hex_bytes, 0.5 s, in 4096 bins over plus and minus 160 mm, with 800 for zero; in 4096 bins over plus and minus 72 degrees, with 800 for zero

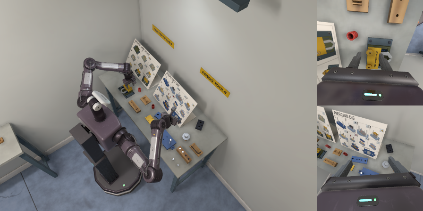R 117 1383 753, 30 73 61, 89 0 -45, 110. L -247 1651 1219, 1 100 2, -80 3 -59, 53. Base. Camera 2591, 1 85 52, 100 -1 0

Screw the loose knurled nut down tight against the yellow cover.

7FD7FD7F98008008000007E7A1E539980783800752800800800
